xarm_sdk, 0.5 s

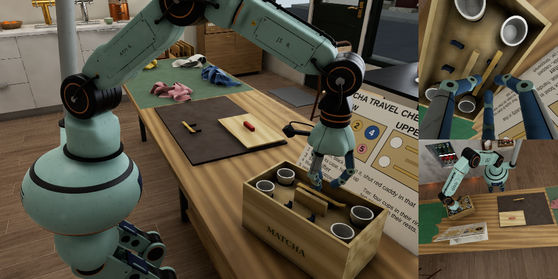R 413 -430 154, 2 2 -100, 96 29 2, 27, tips 0 -22 147, 18 11 147, -18 11 147. Base. Camera -55 -878 583, 34 82 -47, 92 -39 -2
arm.set_servo_cartesian([412.6, -430.5, 153.9, 178.8, -0.9, 106.7])
arm.set_gripper_position(159)
arm.move_thumb(0.0, -21.6, 147.1)
arm.move_index(17.8, 10.7, 146.8)
arm.move_middle(-18.4, 11.4, 146.8)
base.move(0.0, 0.0, 0.0)

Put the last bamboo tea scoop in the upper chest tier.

arm.set_servo_cartesian([411.2, -416.3, 173.2, 178.8, -1.0, 106.2])
arm.set_gripper_position(162)
arm.move_thumb(0.0, -21.6, 146.7)
arm.move_index(18.7, 10.3, 146.6)
arm.move_middle(-19.1, 10.9, 146.6)
